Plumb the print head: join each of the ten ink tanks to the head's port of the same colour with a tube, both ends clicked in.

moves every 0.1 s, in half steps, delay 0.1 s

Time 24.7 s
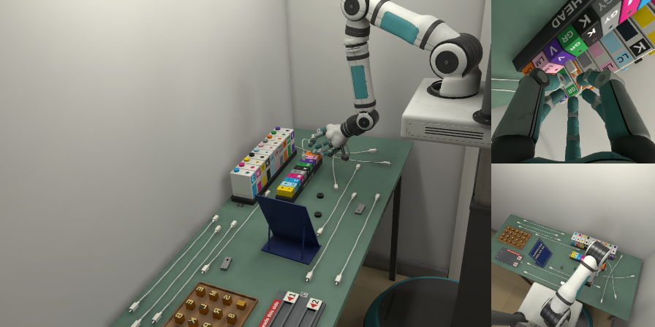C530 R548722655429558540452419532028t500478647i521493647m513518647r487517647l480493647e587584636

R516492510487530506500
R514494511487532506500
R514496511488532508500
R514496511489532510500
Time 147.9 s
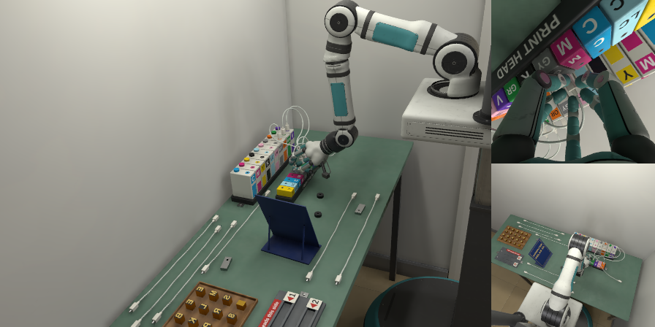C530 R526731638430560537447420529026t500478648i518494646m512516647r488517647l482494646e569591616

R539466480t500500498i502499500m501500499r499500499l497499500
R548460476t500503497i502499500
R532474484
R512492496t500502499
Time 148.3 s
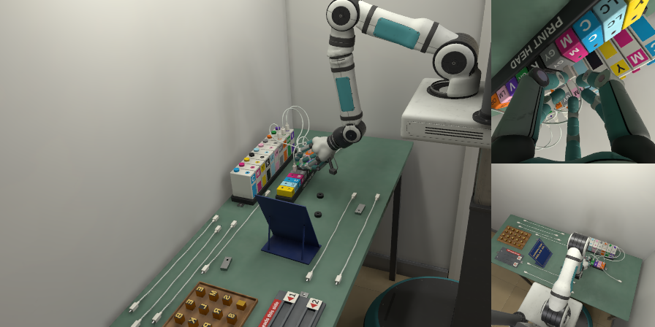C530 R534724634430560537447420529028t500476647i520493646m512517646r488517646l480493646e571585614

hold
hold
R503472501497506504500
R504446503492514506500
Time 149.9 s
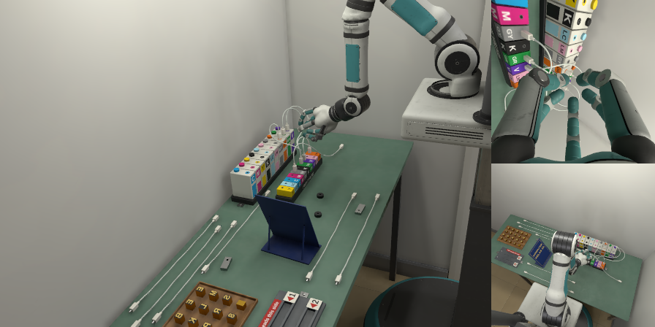C530 R537691636437554556503430571028t500478646i521493646m513518646r487518646l479493646e586556598

R511468513487526518500
R512470514487526518500
R513472516486526521500
R516476519486526521500
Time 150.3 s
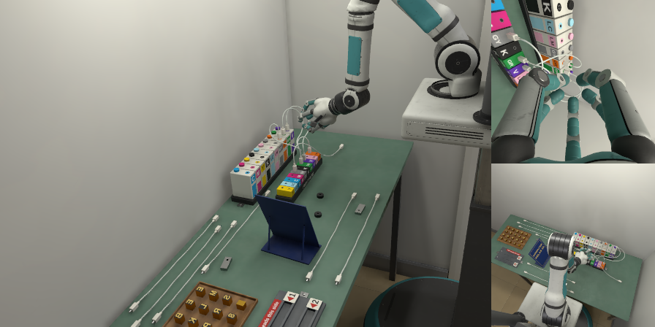C530 R538684638441552562526440575028t500478646i521493646m513518646r487518646l479493646e591551595

R517478521487526518500
R517480521487526518500
R518484522487526518500
R519488524487528518500
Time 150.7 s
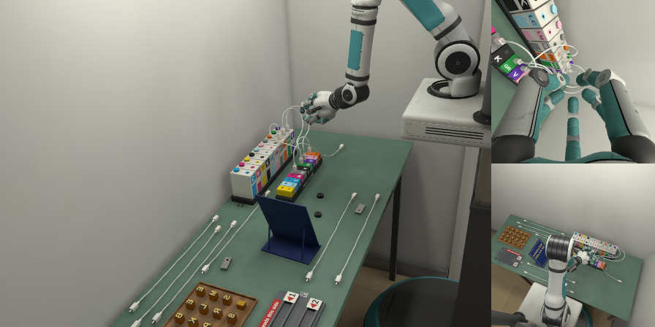C530 R541679642446550568549454574028t500478646i521493646m513518646r487518646l479493646e594548594

R518490522487528518500
R518490522488526520500
R519492524488526520500
R519494524488528517500
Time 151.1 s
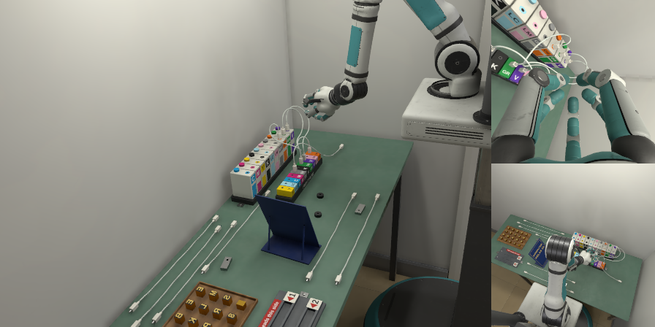C530 R545677647454550573569470565028t500478646i521493646m513518646r487518646l479493646e597546594

R519496524488528517500
R519498524489526519500
R519498524489528519500
R518498522489528519500
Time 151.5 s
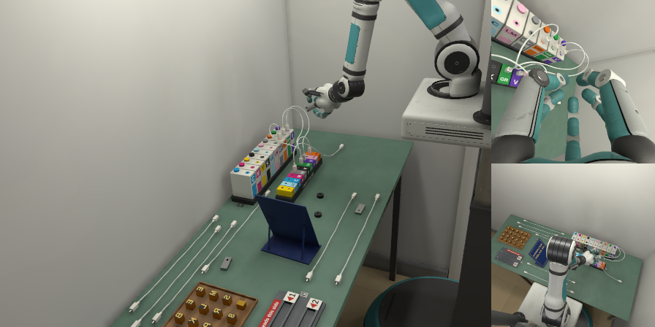C530 R549676653462551577585486551028t500478646i521493646m513518646r487518646l479493646e598546596

R518498522490526521500
R518498522490526521500
R518500522490528521500
R518500522492528520500
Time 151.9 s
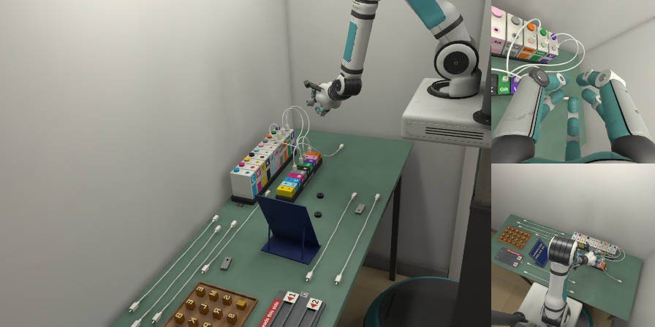C530 R552676658471553580595503533028t500478646i521493646m513518646r487518646l479493646e598546597

R518502522492528520500
R518504522492528520500
R518504522492528520500
R516504523492526520500
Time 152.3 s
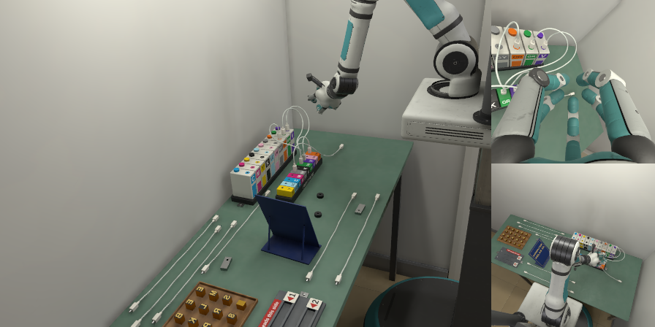C530 R556677663480554582597520511028t500478646i521493646m513518646r487518646l479493646e598546599

R516506523492526520500
R517510521492528520500
R516512519494528519500
R514512520494528519500
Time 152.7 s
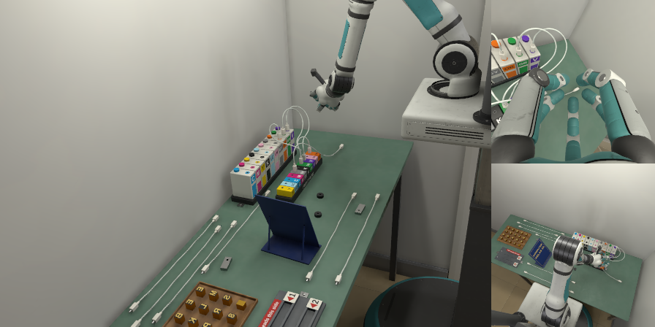C530 R559679667488556582594533492028t500478646i521493646m513518646r487518646l479493646e597547601

R514514520495528521500
R514516520495528521500
R515520517494530519500
R513520518494530519500
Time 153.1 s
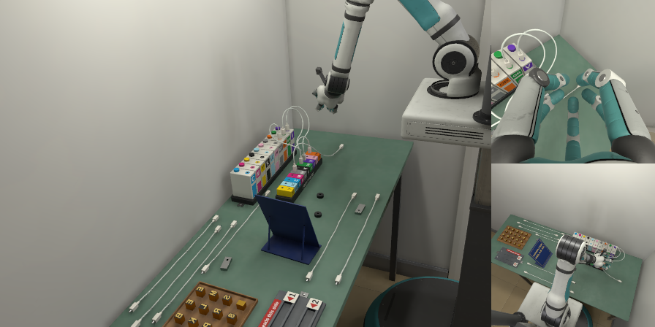C530 R562683672498559580582547467028t500478646i521493646m513518646r487518646l479493646e595550605

R513522516496528520500
R512522514496528520500
R511524513496528520500
R511524513496528520500
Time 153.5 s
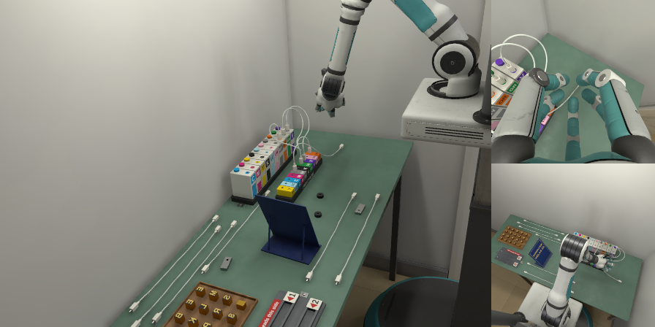C530 R565688675507563578565556449028t500478646i521493646m513518646r487518646l479493646e593554608

R510526511496528518500
R507528510496530520500
R507530510498530519500
R507530510498528519500
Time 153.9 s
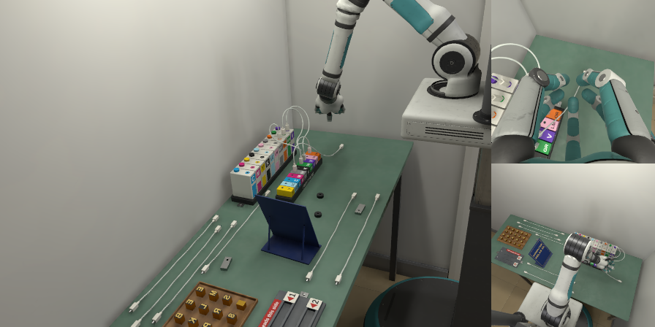C530 R567694678514566573542563435028t500478646i521493646m513518646r487518646l479493646e590558612

R507530510498528519500
R509530509498530519500
R509532509498530519500
R507532510498530519500
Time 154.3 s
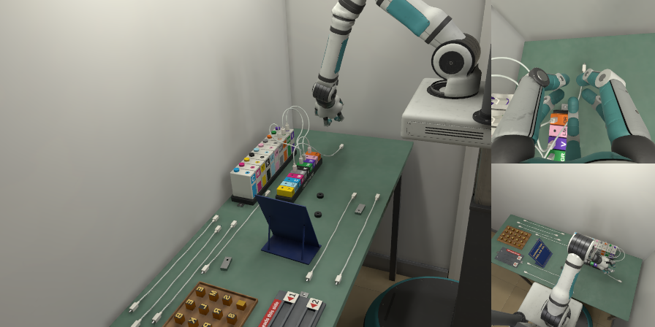C530 R568701680521570569517567427028t500478646i521493646m513518646r487518646l479493646e587563616

R507532510499530516500
R507534510499530516500
R507534510500530518500
R509534509502530517500
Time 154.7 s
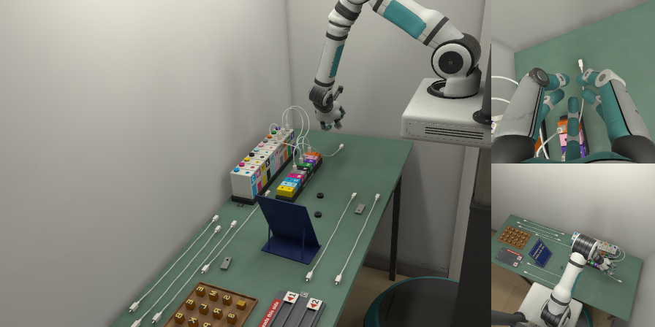C530 R569708682526573563494567426028t500478646i521493646m513518646r487518646l479493646e584569620

R510536511502530517500
R508540512501528515500
R510546515501520511500
R512548514501510506500
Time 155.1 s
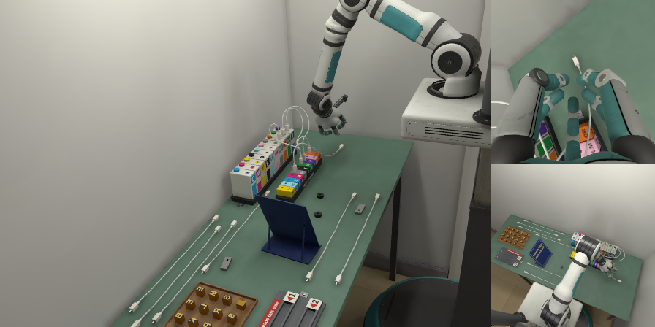C530 R571718684531576557466565432028t500478646i521493646m513518646r487518646l479493646e583576625

R509530509
R504508503
hold
hold
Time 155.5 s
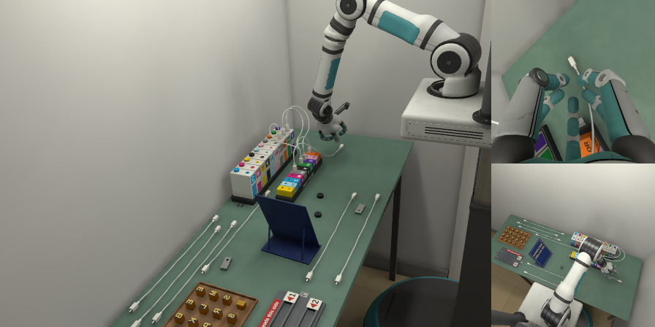C530 R572725686532577555461564434028t500478646i521493646m513518646r487518646l479493646e581582628

hold
R510516515
R519534533500502500500
R522542540
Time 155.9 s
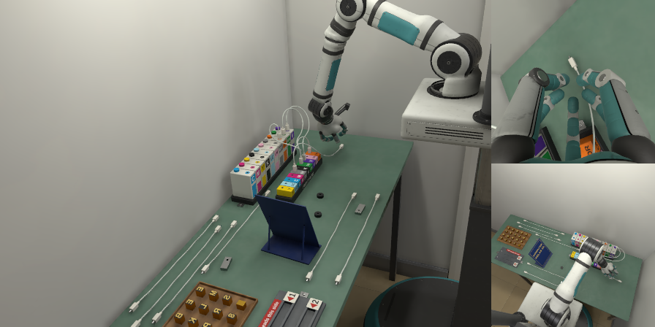C530 R573728688532577555461564434028t500478646i521493646m513518646r487518646l479493646e582583630

R522542538500502500500
R522540536500504500500
R522538536
R521540537500502500500
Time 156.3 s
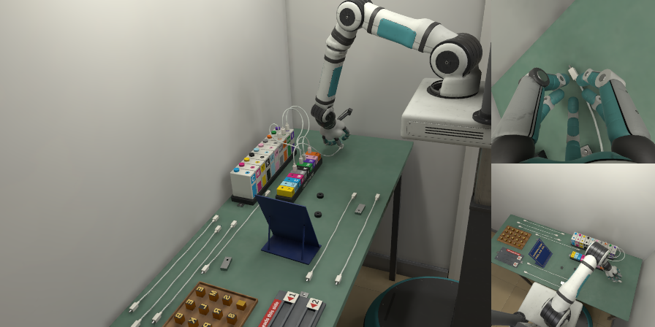C530 R578737697534577554460564435028t500478646i521493646m513518646r487518646l479493646e583593637

R520540535500502500500
R513540522
R509540509
R503534501
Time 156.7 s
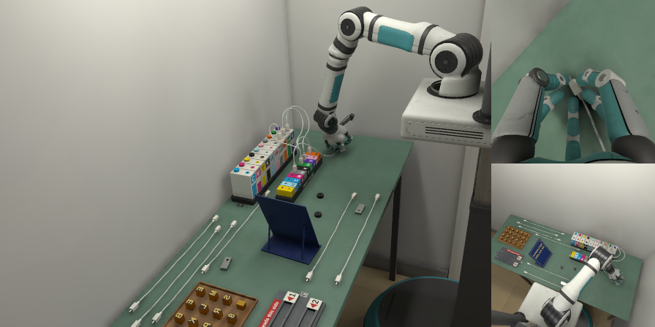C530 R581747704535577554459564435026t500478646i521493646m513516646r488516646l479493646e585602642

R504528498
R504526500m501509504r498509505
R505524502t500501500i499501500m500510505r498510505l501500500
Rt500505500i496502500m497507505r500507505l504501500
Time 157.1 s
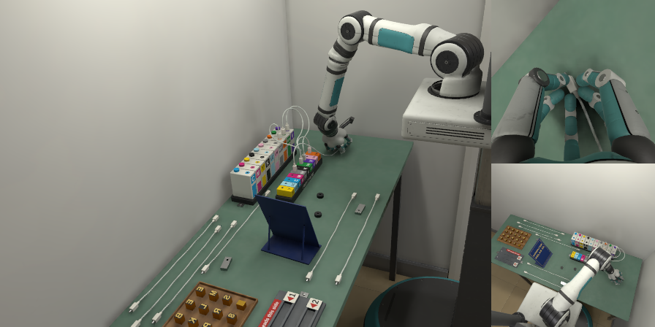C530 R580749703534577554459563435017t500478646i521493646m513506642r489507642l479493646e585606643

R508522503r501507505
Rt500505500i495502500m496507504r501507505l504502500
Rt500499500i495502500m499511505r499511505l504502500
Rt500500499i494503500l505502500
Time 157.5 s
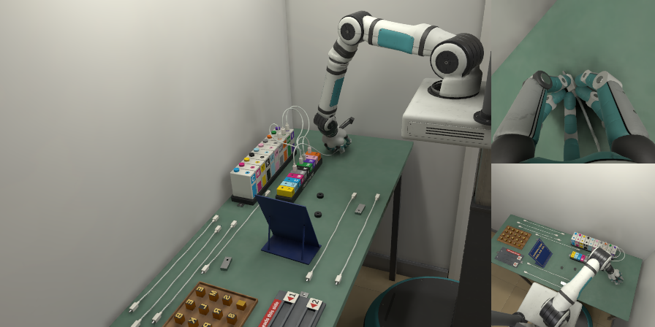C530 R580749703533578554459563434011t500481647i518493647m511503642r491504642l482494647e585606643

Ri493503499l505502500
Ri492504498l506503499
Ri491505498l508503499
Ri491505497l508503498
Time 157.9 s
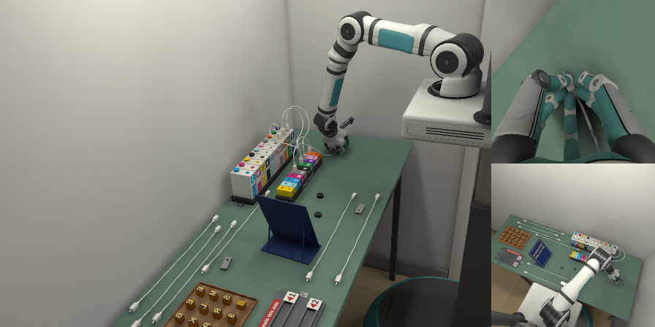C530 R580749703534577554458563435011t500481646i515493649m511504642r491504642l484494649e585606643

Ri490506499l509504498
Rl511505499
Rt500502500i492506495m498508503r501507504l510505497
Rt500507497i485508489m494501499r505501500l515507490
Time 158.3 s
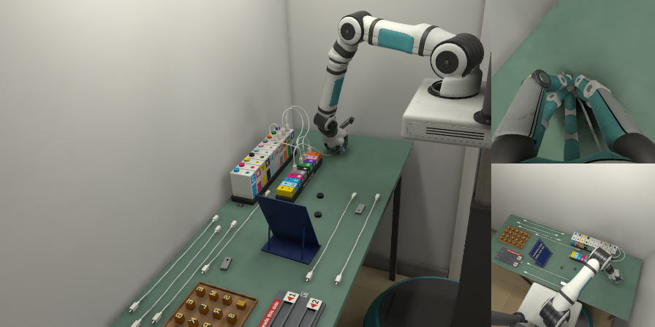C530 R581749703534577554459564435012t500481646i512493651m511505643r491505642l488494651e585606643

Rt500511494i477510483m489495495r508495495l521510483
Rt500513493i473512481m487493493r510493493l525511481
R510518502
R510506502i474512482l524511483
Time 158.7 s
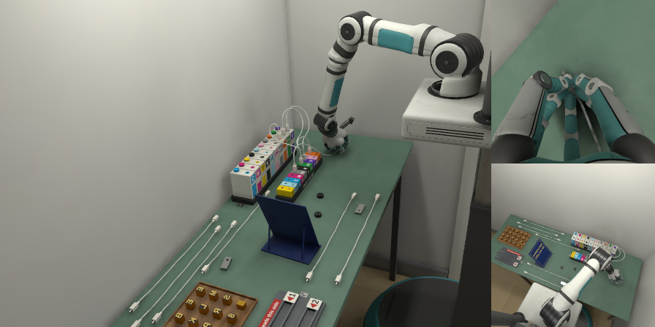C530 R580749703534577554459564435008t500484645i512492650m510504642r492504642l489493649e585606643

R508490503t500510495i476511484m489495494r509495495l522510485
R507468501
R504444500i475510483m489492492r510492493l524509483
R503434496
